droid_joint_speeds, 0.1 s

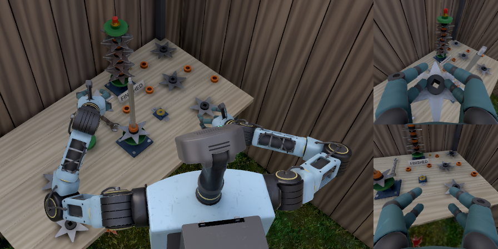R joints 56 62 -76 128 18 -46 151, 529 -117 160, 78 38 -50, 44 -90 0, 50, tips 19 -33 131, 19 33 131, -19 33 131, -19 -33 131. L joints 29 40 8 137 43 -99 112, 500 291 360, 86 -8 -50, -9 -100 0, 28, tips 19 22 131, 19 -22 131, -19 -25 132, -19 25 132. Torso joints 589. Base. Camera -456 191 1429, 60 -14 -79, -15 -99 5

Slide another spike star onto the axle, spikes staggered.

[0.00, 0.00, 0.00, 0.00, 0.00, 0.00, 0.00, 0.55, 0.000, 0.000, 0.000, 0.000, 0.000, 0.000, 0.000, 0.000, 0.000, 0.000, 0.000, 0.000, 0.83, 0.26, -0.49, -0.16, 0.76, -0.03, 0.22, 0.75, 0.000, 0.000, 0.000, 0.000, 0.000, 0.000, 0.000, 0.010, -0.010, 0.000, 0.000, 0.000, -0.001, 0.000, 0.000, 0.00]
